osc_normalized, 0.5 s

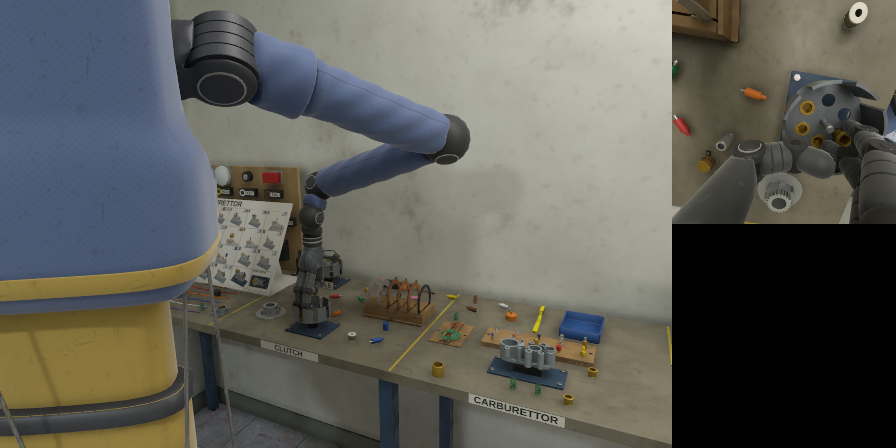R 565 -390 72, 3 1 -100, -87 50 -2, 21, tips 0 32 125, 15 88 178, -15 63 178. Base. Camera -858 -369 632, 97 -7 -22, -8 -100 -4

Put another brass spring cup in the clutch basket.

[-0.006, 0.013, -0.024, 0.000, 0.000, 0.000, 0.73, 0.000, 0.000, 0.000, 0.000, 0.000, 0.000, 0.000, 0.000, 0.000, 0.000, 0.000, 0.000]
